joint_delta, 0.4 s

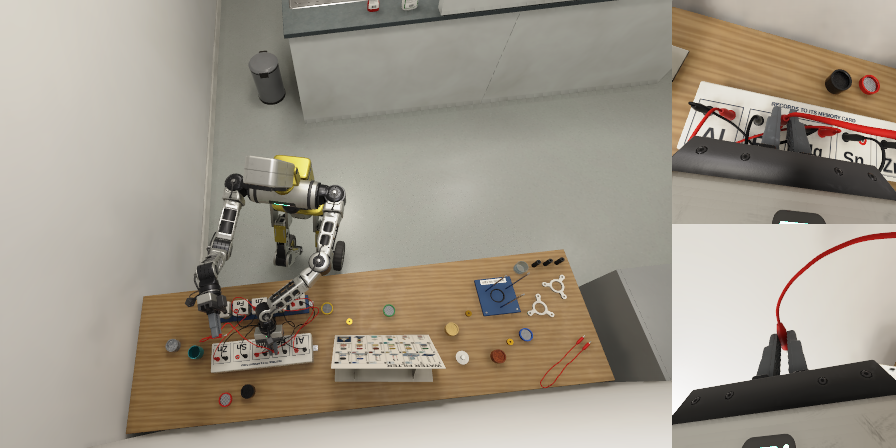R joints 83 0 -18 67 27 -58 99, 693 -43 1316, 90 43 -3, -7 7 -100, 11. L joints 86 1 -92 45 52 -67 68, 696 56 908, 62 16 -77, 26 -97 0, 10. Torso joints 359. Base. Camera 776 416 2467, -40 -11 -91, -16 99 -5

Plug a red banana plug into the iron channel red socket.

R500500500500500500500489 L486495500486496512499490 B500500500
